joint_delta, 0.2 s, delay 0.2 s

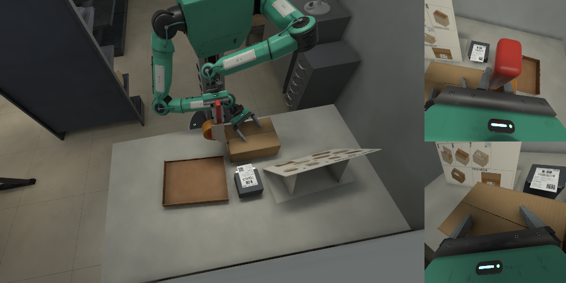R joints 19 22 -61 112 -15 -59 -129, 524 15 119, 78 34 -52, 39 -92 0, 110. L joints 99 -5 -109 108 45 -84 -66, 517 -160 311, 74 -13 -67, -16 -99 1, 22. Torso joints 731. Base. Camera 1055 -326 1066, -50 11 -86, 33 94 -7

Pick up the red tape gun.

R500500499493510499500500 L504539500533488510506478 B500500500
